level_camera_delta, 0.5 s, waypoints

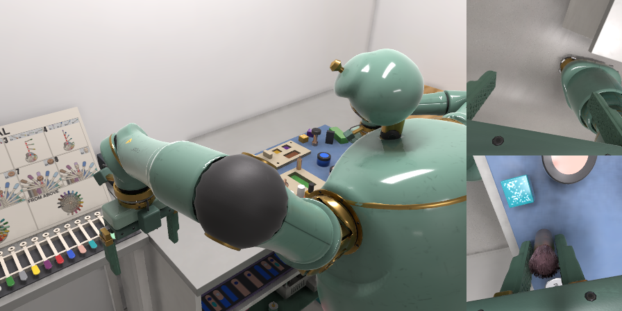R 425 704 1105, 0 100 0, -62 0 79, 27. L -161 528 540, 0 100 0, 75 0 66, 110. Base. Camera 745, 0 52 86, 100 0 0

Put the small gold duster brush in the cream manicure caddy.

R500483499500500500473 L500500500 B500500500
